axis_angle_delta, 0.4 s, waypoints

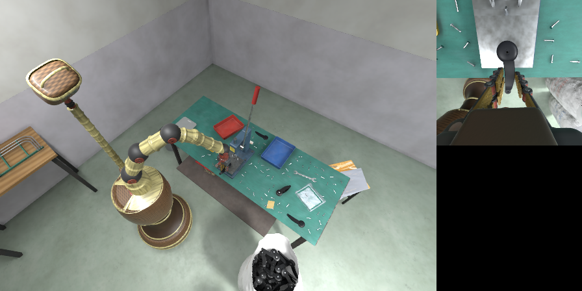R 624 -160 816, 0 0 -100, 37 -93 0, 27. Base. Camera 230 -825 2293, 26 49 -83, 86 -52 -4

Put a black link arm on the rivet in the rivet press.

position: -0.1 0.0 -0.9; rotation: 0.29 -0.96 -0.04 0.2; gripper: 0.1
base: 0.0 0.0 0.0
